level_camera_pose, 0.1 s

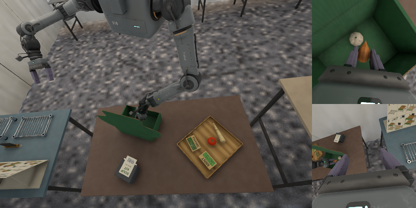R -780 617 614, 9 71 -70, -99 13 0, 94. L -292 1032 500, -46 86 -21, -40 1 92, 36. Base. Camera 1107, -12 84 52, 99 14 0
R305654404509571430401513500094 L427758375454586479460501592036 B500500500

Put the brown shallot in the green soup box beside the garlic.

L427766375454586479460500592031
